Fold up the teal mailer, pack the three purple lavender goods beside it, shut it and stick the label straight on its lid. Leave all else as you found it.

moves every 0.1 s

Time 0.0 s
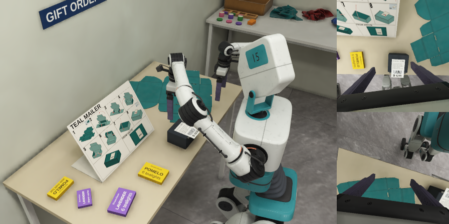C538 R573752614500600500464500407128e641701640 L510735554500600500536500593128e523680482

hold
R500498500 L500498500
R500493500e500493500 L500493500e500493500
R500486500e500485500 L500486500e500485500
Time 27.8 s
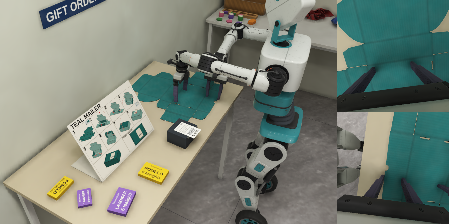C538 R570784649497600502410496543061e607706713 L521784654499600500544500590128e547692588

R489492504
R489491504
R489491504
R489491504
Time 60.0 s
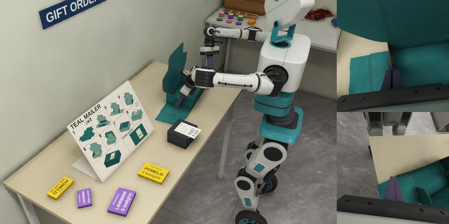C538 R571771694506593463426479436000e640721734 L514782628463591517542500591002e541687549

R522502488522476508500
R517503481521477508500
R509503473519479507500
R491504464511487503500
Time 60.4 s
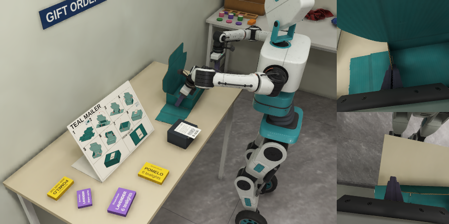C538 R578772686500600496455497411000e637719733 L514782628463591517542500591002e541687549

R476505462504496500500
R471503486
R472500513499500500500
R470498519
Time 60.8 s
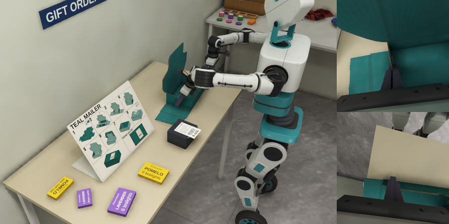C538 R567773680501600500458500409000e625720726 L514782628463591517542500591002e541687549

R467497512
R466497501
R469498493
R474499484
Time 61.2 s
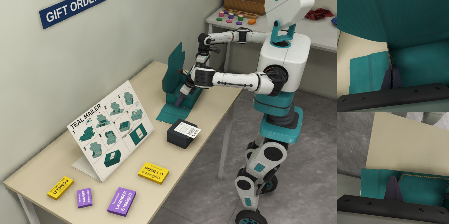C538 R554772681501600499458500409000e616717720 L514782628463591517542500591002e540687550

R479500478
R485500476
R491501475
R497501477
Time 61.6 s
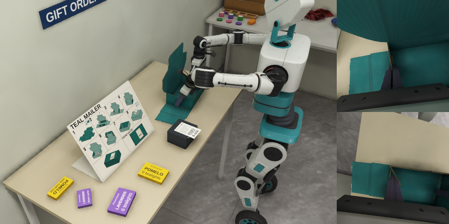C538 R547772673501600500458500409000e609717712 L514782628463591517542500591002e541687549

R502501480
R504501483
R504502490
R500502513
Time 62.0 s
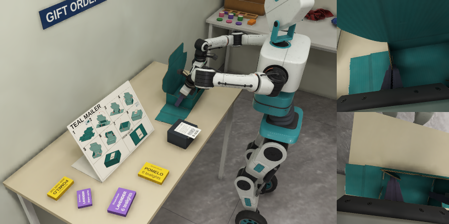C538 R548772664500600500458500409000e607717710 L514782628463591517543500591002e541687549

R497501538
R502500549
R508499549
R510496548
